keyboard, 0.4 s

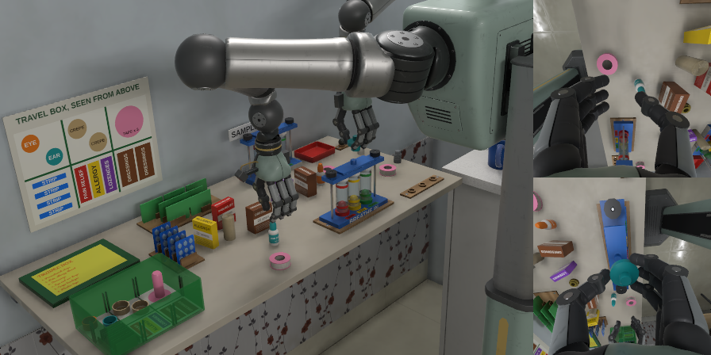R 180 642 1564, 4 100 -5, 67 -6 -74, 36, tips 0 -25 144, 23 20 145, 0 29 147, -23 19 145. L -31 726 1377, 1 100 1, -60 0 80, 39, tips 0 28 145, 23 -27 146, 0 -28 146, -23 -27 147. Base. Camera 1759, -3 42 91, 100 6 0

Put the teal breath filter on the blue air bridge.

R> a2 f2 w5 x15 L> x1
